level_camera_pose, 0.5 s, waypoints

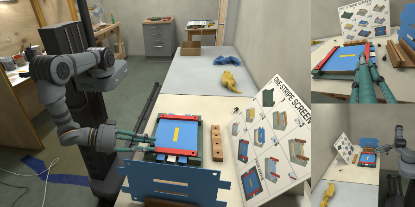R -51 495 526, 96 26 5, 17 -47 -87, 31. Base. Camera 572, -4 52 85, 100 7 0
R487624381596526505517453413031 B500500500

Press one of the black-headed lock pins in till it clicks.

R489619382578563503534462414031
